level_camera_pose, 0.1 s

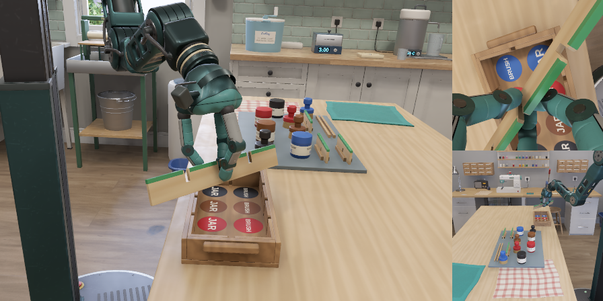R -2 250 566, 17 96 -21, -64 27 72, 2, tips 0 -15 150, 6 3 151, -6 3 151. Base. Camera 1251, 2 35 93, 100 -4 0
R500563392517596479436527572002t500500500i500500500m500500500 B500500500

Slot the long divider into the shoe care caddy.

R500562392516597480434526571006t500510495i482489487m518489487
